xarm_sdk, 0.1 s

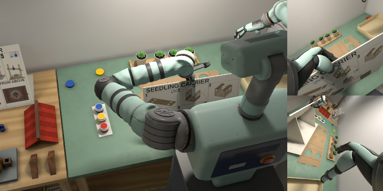R 506 -304 300, 0 0 -100, 44 90 0, 81, tips 13 -10 103, 18 89 104, 3 90 105. L 353 -4 266, -34 -34 -88, -94 1 35, 0, tips 13 -34 104, 18 -44 105, 4 -45 104. Base. Camera -426 414 1363, 57 -15 -81, -24 -97 1
right.set_servo_cartesian([505.5, -304.5, 299.8, 179.9, 0.1, 154.2])
right.set_gripper_position(850)
right.move_thumb(12.6, -10.3, 103.3)
right.move_index(17.8, 89.0, 104.3)
right.move_middle(3.4, 89.6, 105.3)
left.set_servo_cartesian([353.5, -3.7, 266.2, 158.1, -18.5, -83.2])
left.set_gripper_position(0)
left.move_thumb(13.0, -34.2, 104.0)
left.move_index(18.4, -43.7, 105.0)
left.move_middle(3.6, -44.7, 104.3)
base.move(0.0, 0.0, 0.0)

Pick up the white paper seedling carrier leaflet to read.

right.set_servo_cartesian([505.2, -304.6, 299.4, 179.9, 0.0, 154.2])
left.set_servo_cartesian([353.6, -3.7, 283.8, 158.0, -18.5, -83.3])
left.move_thumb(16.0, -57.6, 92.3)
left.move_index(15.9, -27.3, 96.4)
left.move_middle(3.6, -38.0, 101.1)
base.move(0.1, -0.1, 0.0)
